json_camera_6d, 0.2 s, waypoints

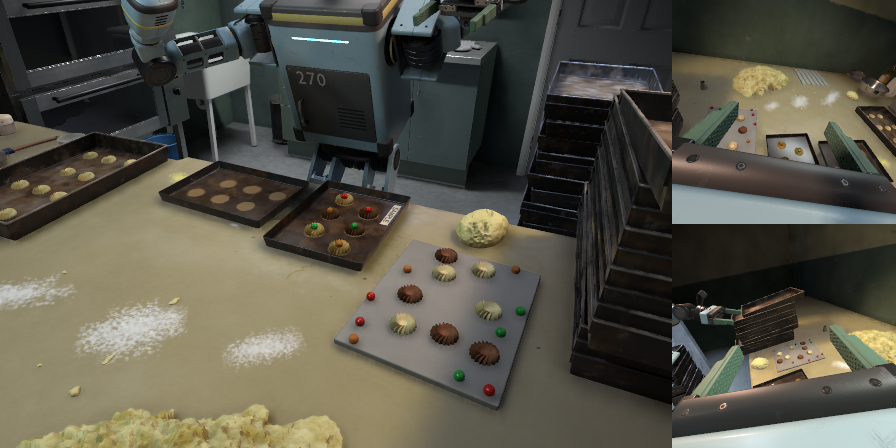R -257 -503 920, 74 40 -54, -67 33 -66, 110. L 207 -382 872, -63 62 -47, -75 -33 57, 110. Base. Camera 546, -1 -86 -51
{"right": {"position": [-0.257, -0.503, 0.920], "rotation": [0.086, -0.853, -0.514, -0.669, 0.333, -0.665], "gripper": 0.110}, "left": {"position": [0.207, -0.382, 0.872], "rotation": [-0.202, -0.710, -0.675, -0.753, -0.329, 0.571], "gripper": 0.110}, "base": [0.000, 0.000, 0.000]}

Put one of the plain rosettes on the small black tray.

{"right": {"position": [-0.256, -0.507, 0.922], "rotation": [0.085, -0.855, -0.511, -0.669, 0.331, -0.665], "gripper": 0.110}, "left": {"position": [0.208, -0.384, 0.873], "rotation": [-0.201, -0.710, -0.675, -0.753, -0.329, 0.570], "gripper": 0.110}, "base": [0.053, -0.003, -0.001]}
